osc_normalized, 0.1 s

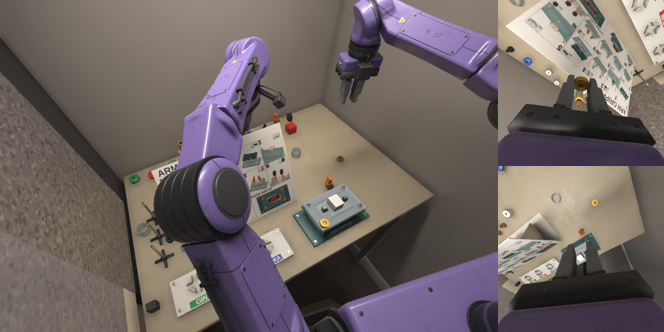R 591 -119 352, 0 0 -100, -18 -98 0, 21. L 594 203 321, 12 13 -98, -71 71 0, 27. Base. Camera 105 282 747, 63 -12 -77, -26 -96 -7

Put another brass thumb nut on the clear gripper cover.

[0.000, 0.000, 0.000, 0.000, 0.000, 0.000, 0.55, -0.002, -0.001, 0.001, 0.000, 0.000, 0.000, 1.00, 0.000, 0.000, 0.000]
